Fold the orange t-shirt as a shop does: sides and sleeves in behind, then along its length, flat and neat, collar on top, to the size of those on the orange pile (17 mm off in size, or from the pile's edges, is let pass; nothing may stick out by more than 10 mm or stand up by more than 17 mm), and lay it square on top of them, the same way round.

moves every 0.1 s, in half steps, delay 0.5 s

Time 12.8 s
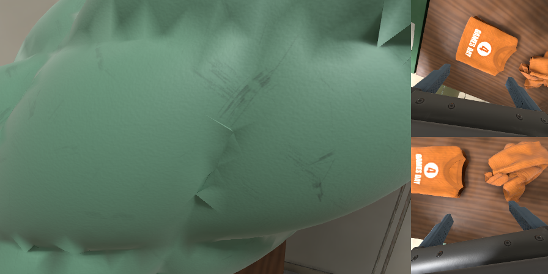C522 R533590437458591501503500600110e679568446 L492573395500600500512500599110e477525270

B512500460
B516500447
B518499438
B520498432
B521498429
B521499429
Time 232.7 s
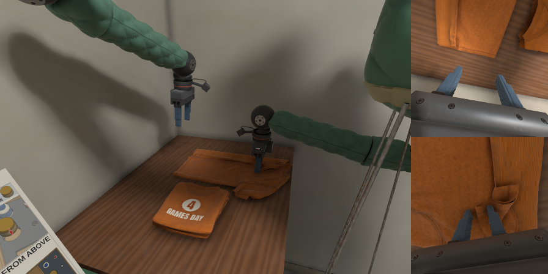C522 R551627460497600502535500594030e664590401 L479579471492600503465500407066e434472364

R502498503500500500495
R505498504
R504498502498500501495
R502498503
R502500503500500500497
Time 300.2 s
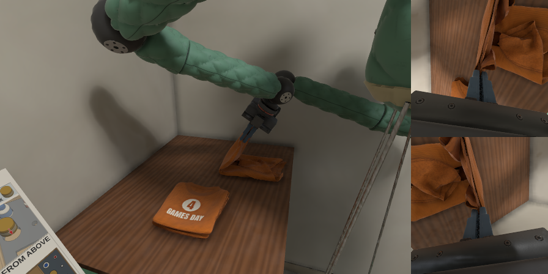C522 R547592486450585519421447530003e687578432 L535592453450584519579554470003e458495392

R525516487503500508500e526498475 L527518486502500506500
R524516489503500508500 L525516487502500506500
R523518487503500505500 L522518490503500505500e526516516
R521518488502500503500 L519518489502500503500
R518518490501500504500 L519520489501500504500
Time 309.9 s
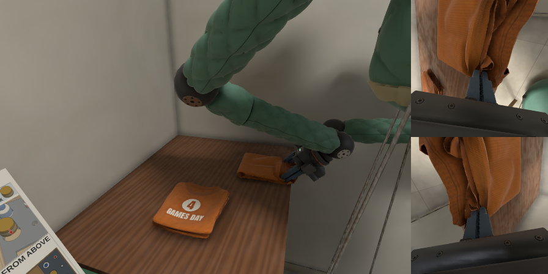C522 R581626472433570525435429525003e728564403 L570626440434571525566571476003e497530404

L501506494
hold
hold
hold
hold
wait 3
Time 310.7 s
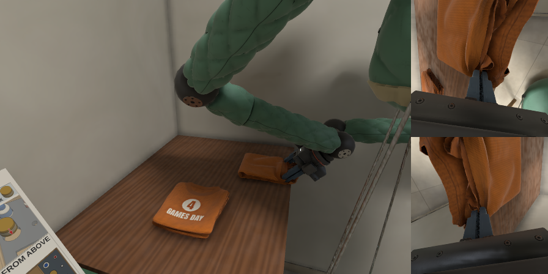C522 R581626472434571525434429525003e729564403 L570626440434571525567570475003e497530404

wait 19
R504510495 L501504494
R505508494 L504504495
R507508495 L505504494
R508508494 L507502493
R510508493 L507502493
R510508493 L505504494
R510508493 L505504494
R510508493 L507502493
R508508494 L508502494
R507508493 L508504494
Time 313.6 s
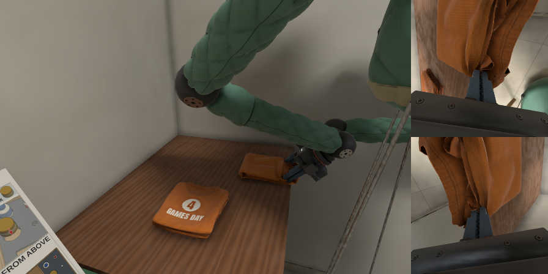C522 R583626471434571525434429526003e729563403 L571626439434571525567570475003e497531404

R505508494
L501502494
R502504496 L499500496
R502500496 L499496496
R501498497 L499494496
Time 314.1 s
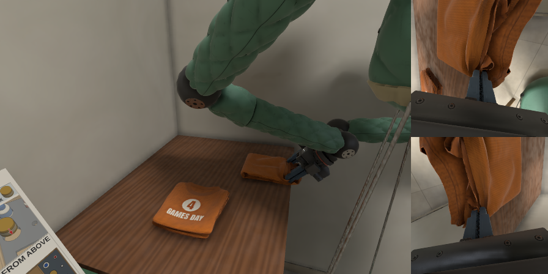C522 R584626471434571525434430526003e731562402 L573626439434571525567570475003e498531404

R501494497 L501492497
R499490496 L501490497
R501490494 L501490497
R505494494 L502492496
R510496493 L505496494
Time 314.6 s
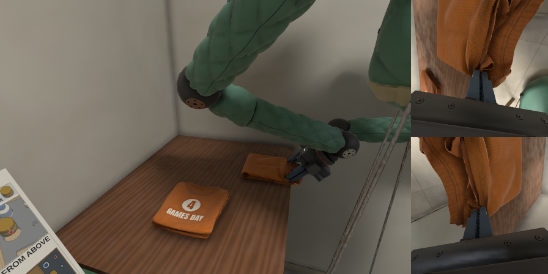C522 R585626470435571525433430526003e732561402 L573625439435572525567570475003e498532404

R513496494e508494502 L508498494
R513498494e508494502 L508498494
R513498494e508494504 L508498494
R511498495e508492504 L507498493
R508498497e505496507 L504498495
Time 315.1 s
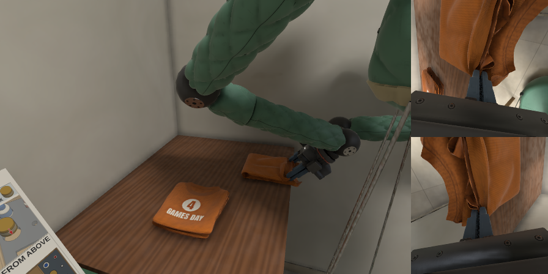C522 R586624470435572525433430526003e733561402 L574624438435572525567570475003e497531404

hold
hold
hold
hold
hold
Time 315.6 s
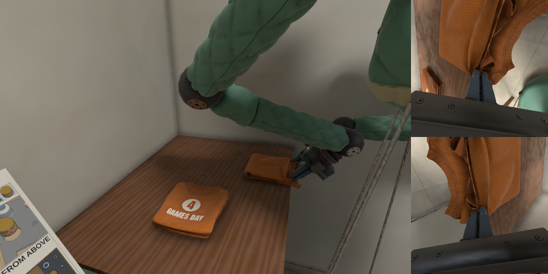C522 R589624469435572525433430526003e735559401 L576623437435572525567570475003e499532404

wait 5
R501496497500500500510 L501498497500500500510
R501496497500500500508 L501498497500500500508
L502498496
R502498496500500500504 L502498496500500500504
hold
hold
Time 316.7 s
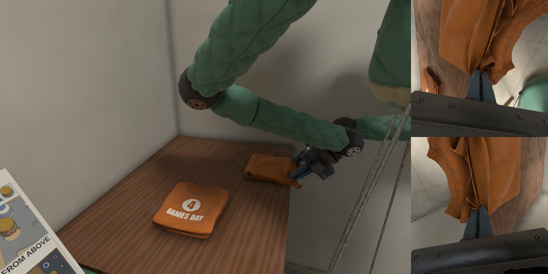C522 R589624469435572524433430526003e736559401 L576624437435572525567570475003e499532404

R501496497
L502496499
R507492495 L507492495
R513488491501498502503 L512488492501500502504e514496510
R516486491 L516486491
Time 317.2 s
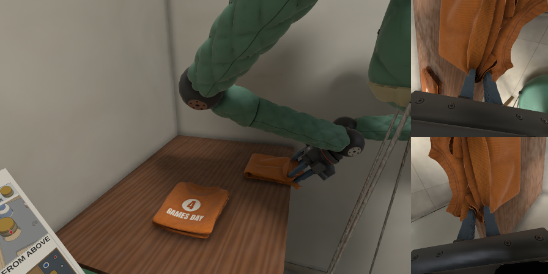C522 R590624469435572524433431526017e736558401 L576624437435572524567570475017e499532404

R516484491502500503500 L519486492501500502500
R513486491 L515486490501500502500
R513486491501500502504 L513486491502500503504
R514486493501500502500 L513486491
R514486493501500502513 L513486494501500502512
R508490494502500503500 L507490495502500503500
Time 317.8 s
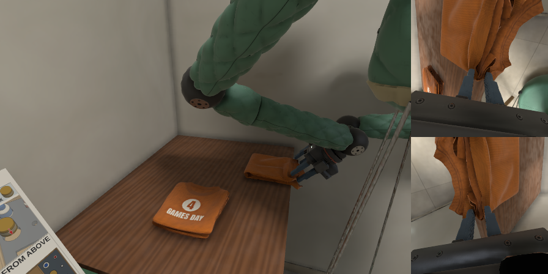C522 R592623468434571524433430525020e739555401 L578622436434571525567570475021e501532405

R503494498502500503512 L501494497501500504512
R499496498502500503500 L496496498501500504500
R497494499501500504512 L496496498502500503512
R499496498501500504500 L496498498502500503500
R499496498502500503512 L496496498502500503512
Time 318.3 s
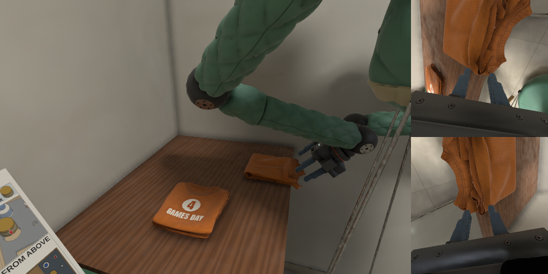C522 R596619466433570525435428525037e744551400 L582619435433570525565572476037e504533406

R498496497502500503500 L496496498502500503500
R498494497502500503512 L496496498501500504512e507492510
R499494498502500503500 L496496498501500504500e510488515
R499496498501500504512 L497496499502500503512e511484517
R499496498501500504500 L497496499502500503500e512484518
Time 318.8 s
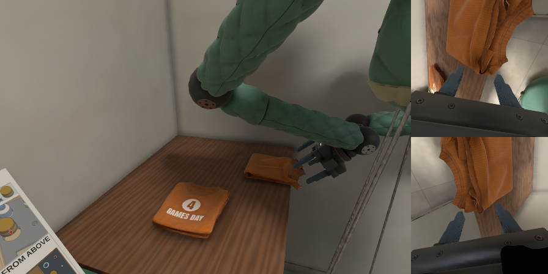C522 R597618467431567526437426524061e745550400 L582618435431567526563574477061e505533407

R497494499502500503512 L498496497501500504513e512484518
R497496499502500503500 L498496497e511486517
R499496498501500504500 L496496498502500503500e510484515
Le507490510
hold
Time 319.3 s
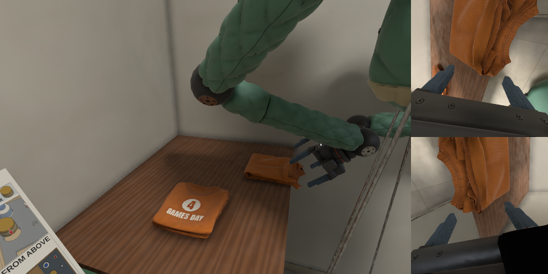C522 R596618467428564527440423523098e745550399 L581618435428564527560577478098e507531409

hold
hold
R499502498 L499504498
R499508498502500499500 L499510498499500498500
R499512498 L499512498
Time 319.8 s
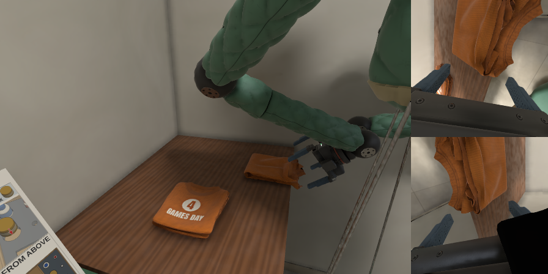C522 R596617467426562527443421522110e746549400 L580617435426561528558579479110e509527413

R498512497 L497512499
R498510497e492508498 L496512498499500498500
R499510498e492508498 L496510498
R493510500e490508507 L493510500
R488510503e487512513 L489510502
R485508506e486514515 L485510503
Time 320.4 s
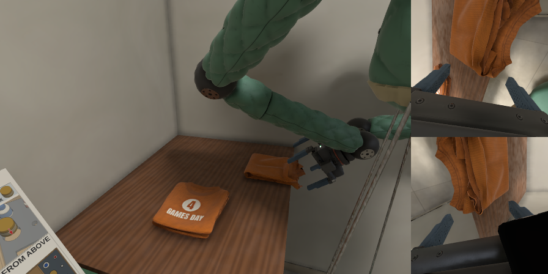C522 R596619467426562528442421522110e745550399 L580619435427562528558578478110e509528412

R483508504e486514515 L483510504501500497500
R484510501e485512513 L483508504
R484510501e485512513 L485508503
R485510503e483512514 L487508502
R485508503e484512516 L487510502
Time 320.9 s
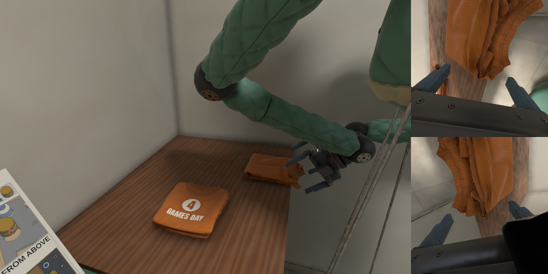C522 R594623468426562528442421522110e742553398 L579623436427563527559578477110e508529411

R485508503e484512516 L485510503499500498500
R486508505502500499494e486512515 L488508503499500498494
R491500501e491506511 L493500500
R498492497500500500489e498498508 L501492497500500500488
R504488495e503494508 L502488496
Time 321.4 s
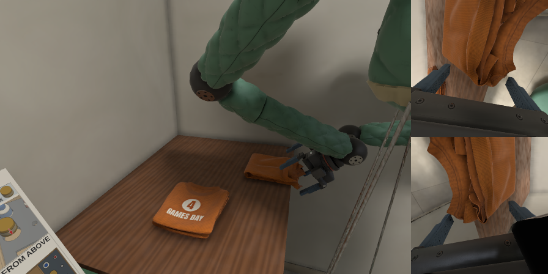C522 R590626469426562528442421522110e738557399 L574626437428564527560577478110e506529410

R504488495501500502494e506496508 L504490495500500500494
R502488496e504498509 L504490495
R502488499500500500494e502498511 L503488498500500500494
R502488499e502496511 L502488499
R501488497500500500495e501496509 L502490496500500500495
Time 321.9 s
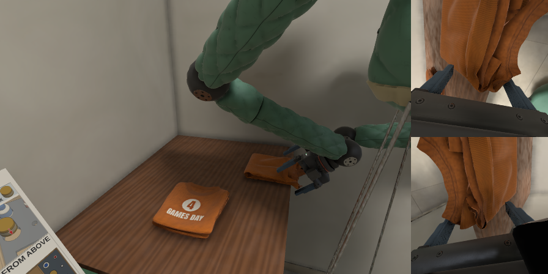C522 R587628471427562528442421521098e735559400 L572628438428564527560576477098e504528410

R499488498e500498510 L501490497
R494490499501500497494e495502511 L499490498502500499494
R493490500e493504512 L496492498
R493490500500500500495e493504512 L494492499501500502495
R493492500e493504512 L496492501
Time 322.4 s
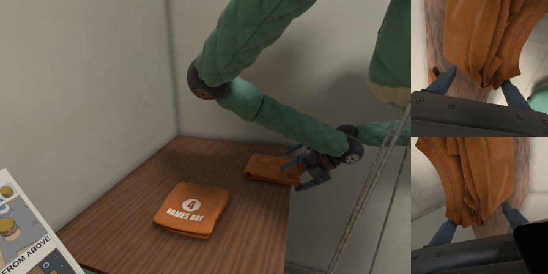C522 R588625470426561528442421521086e737558400 L573625438428565527560576477086e504527410

R493492500499502498495e493504512 L497492499500500500495
R493492500e493504512 L496492498
R494492499499500498495e492506510 L496492498500500500495
R494494499e492504510 L497492499
R493492500501500497495e492504513 L497492499500500500495
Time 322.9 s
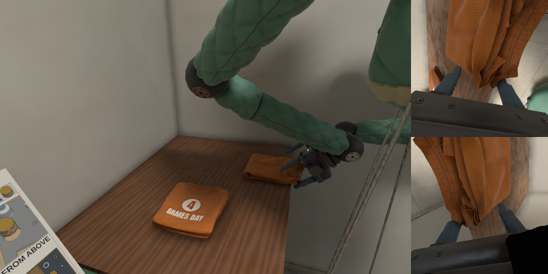C522 R587623471427562528442422521070e736558400 L572624438428564527560577477070e503526411

R493492500e492504513 L496492498
R493494500e493504512 L498494497
Re495502511
hold
R501496497
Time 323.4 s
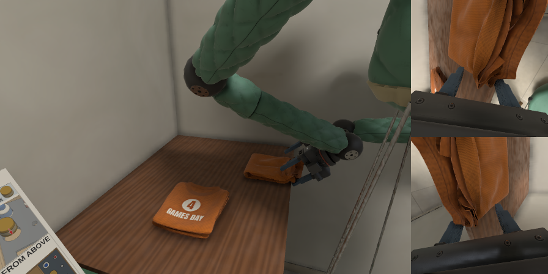C522 R585622471428563528441423522060e735560400 L572622438428564527560577477060e502525411

hold
R501496497500500500494 L499498498500500500494
R501500497 L501500497
R502502496500500500489 L502500496500500500489
R504502495 L504502495
R504500495500500500494 L505502497500498500494
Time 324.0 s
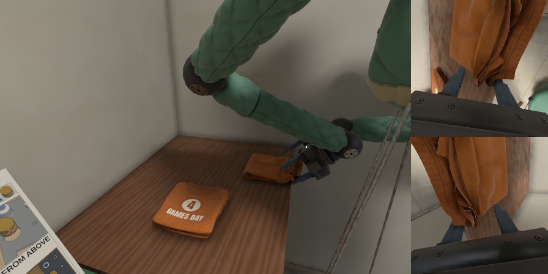C522 R584621472428564528440423522055e733560401 L571621438428564527560577477055e502525411

R504502495 L505502497
R505502497500500500494 L502502496502500499494
R505502497 L502502496
R502502496500500500495 L504502495501500502494
R502502496 L505502497
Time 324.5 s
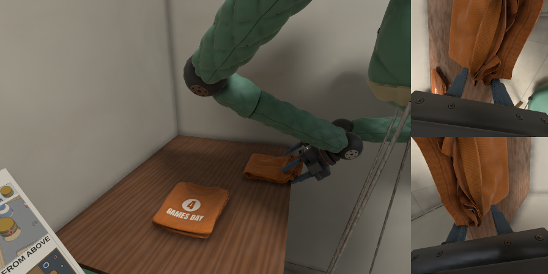C522 R584622472428564528440423522044e734560401 L572622438428564527560576477044e502525411

R505500497500498500494 L505502497500500500494
R505500497
R504502495500500500494 L504502495500500500495
R504502495 L504502495
R504502495500500500494 L504502495500500500494
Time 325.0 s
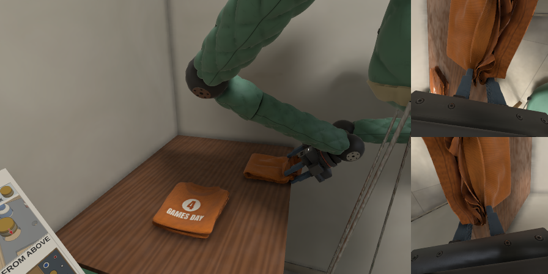C522 R586623471428564527440423523027e735559401 L573623438428564527560577478026e503527411

R504502495 L503502498
R504502495 L503502498
hold
hold
R499498498500500500497 L501498497502500499497
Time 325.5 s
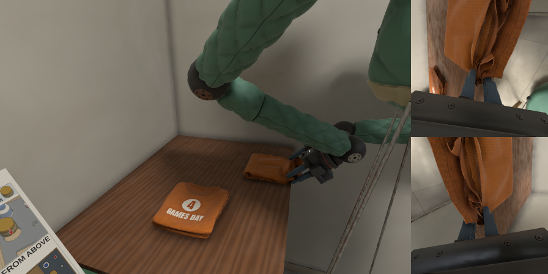C522 R587624471428564527440423523015e736558402 L574624437428564526560577478016e505528410

R499498498500500500497 L501498497502500499497
L501498497500500500500
R501496497502500499495
R501496497502500499495
hold
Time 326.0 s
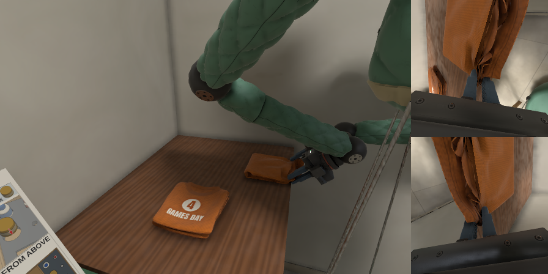C522 R587625470428564527440423523009e736558402 L575625437428564526560577478009e505528410

hold
hold
hold
hold
R501498497
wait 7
